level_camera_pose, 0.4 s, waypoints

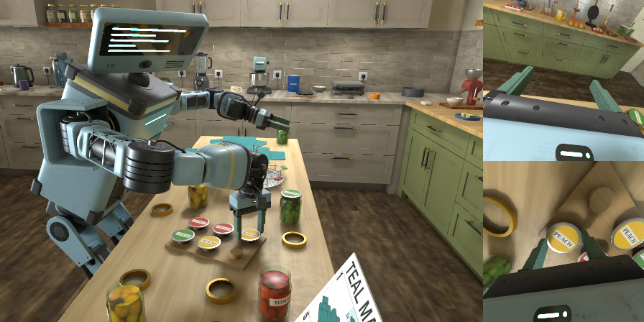R 29 513 874, 0 100 0, -86 0 -50, 65. L 182 303 1339, 95 27 -14, -15 0 -99, 110. Base. Camera 553, 0 32 95, 100 -1 0
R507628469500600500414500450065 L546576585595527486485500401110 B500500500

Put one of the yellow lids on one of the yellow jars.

R504606474500600500426500433061
